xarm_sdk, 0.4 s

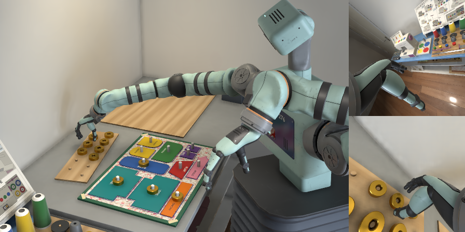R 596 -599 46, 0 0 -100, 76 -65 0, 53, tips 12 7 104, 20 72 105, 6 72 105. L 410 291 394, -1 0 -100, -98 -18 0, 81, tips 13 10 103, 18 -89 104, 3 -90 105. Base. Camera 744 933 885, -29 -85 -44, -95 32 0
right.set_servo_cartesian([595.6, -598.8, 46.0, -179.8, 0.0, 49.3])
right.set_gripper_position(554)
right.move_thumb(12.3, 6.6, 104.3)
right.move_index(20.4, 72.0, 105.4)
right.move_middle(5.9, 71.6, 105.0)
left.set_servo_cartesian([410.3, 290.6, 393.6, 179.7, 0.3, -79.7])
left.set_gripper_position(850)
left.move_thumb(12.7, 10.4, 103.3)
left.move_index(17.8, -89.1, 104.3)
left.move_middle(3.4, -89.5, 105.2)
base.move(0.0, 0.0, 0.0)

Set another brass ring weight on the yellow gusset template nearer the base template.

right.set_servo_cartesian([595.9, -599.2, 36.0, -180.2, -0.2, 49.3])
right.set_gripper_position(457)
right.move_thumb(12.3, 11.6, 104.3)
right.move_index(20.4, 67.0, 105.4)
right.move_middle(4.9, 66.6, 105.0)
left.set_servo_cartesian([410.3, 290.7, 393.5, 179.7, 0.2, -79.7])
base.move(0.0, -0.1, 0.0)
